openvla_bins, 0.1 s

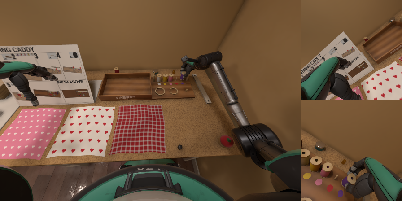R 211 -168 641, -12 50 86, -3 -87 50, 20, tips 16 27 124, 25 63 126, 6 63 125, -10 43 56, -22 42 51. L -384 -40 365, -1 57 82, 4 82 -57, 96, tips 15 12 123, 21 -106 124, 4 -106 125, -13 -107 122, -28 -104 102. Base. Camera 1298, 0 -57 -82

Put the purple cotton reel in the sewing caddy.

128 128 128 128 128 128 17 127 122 130 129 132 130 128 130 130 128 128 128 128 128 128 128 128 128 128 128 128 255 128 128 128 128 128 128 128 128 128 128 128 128 128 128 128 128 128 128
